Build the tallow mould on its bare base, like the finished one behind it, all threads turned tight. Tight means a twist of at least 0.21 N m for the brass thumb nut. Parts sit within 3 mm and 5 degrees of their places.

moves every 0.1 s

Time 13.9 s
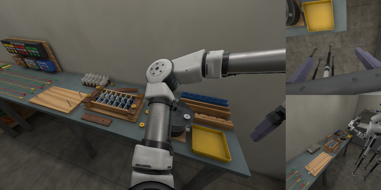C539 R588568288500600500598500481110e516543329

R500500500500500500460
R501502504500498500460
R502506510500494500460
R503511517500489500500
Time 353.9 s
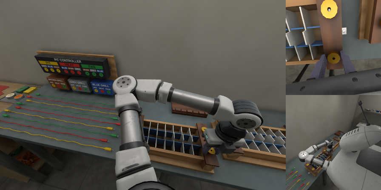C539 R569615303500600500600500506037e485559334

R500500500500441500500
R500500500500442500500
R500500501500442500500
R500500500500442499500e498490496
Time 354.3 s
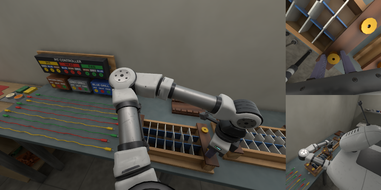C539 R569615303500600500562500579037e484551331

R500500500500442499500e499499499
R500500500500442500500e499499500
R500500500500441500500e500502501
R500500500500441500500e500501500
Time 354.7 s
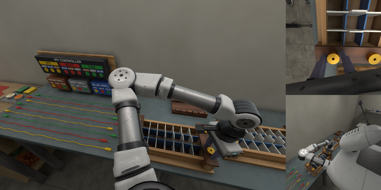C539 R569616303500600500483500599037e483550331

R500500500500442500500e499506502
R500500500500442500500
R500500500500442500500e500503501
R500499500500442500500e501498499
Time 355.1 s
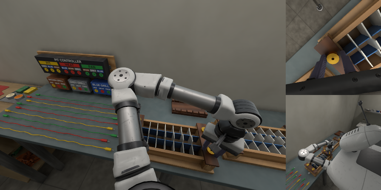C539 R569615303501600500416501554037e483551331

R500500500500442500500e501503501
R500500500500441501500e501499500
R500500499500441500500e501497499
R500500500500446500500e501501500
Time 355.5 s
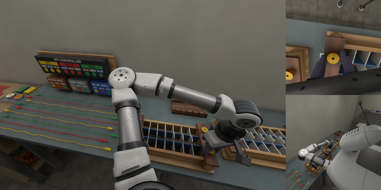C539 R569615302500600500401500483037e483550331

R500500500500465500500e500505502
R500500500500486500500
hold
R500500500
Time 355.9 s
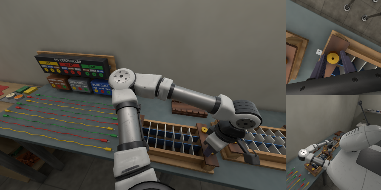C539 R569615302500600500411500453037e483551331

R500500500500500500463
hold
R500500500
hold
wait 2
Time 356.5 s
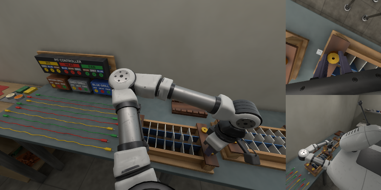C539 R569615303501600500412501453027e483551331

R499500500500504501500
R499500500500524500500
R499500500500545500500
R499500500500556501500e503522507
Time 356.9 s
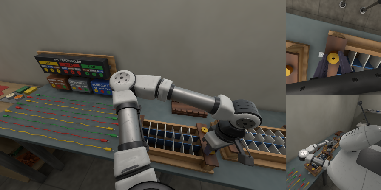C539 R569615303501600500401501483027e483554332

R499500499500559500500
R499500499500559500500
R499500499500559500500
R499500500500559500500
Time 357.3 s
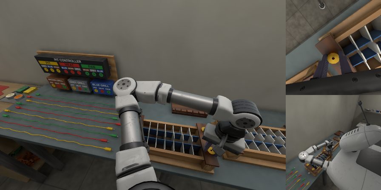C539 R569615302501600500415501553027e485563335

R499500500500559500500e503520504
R499500500500559500500
R499500500500559500500
R499500500500559500500e501501500
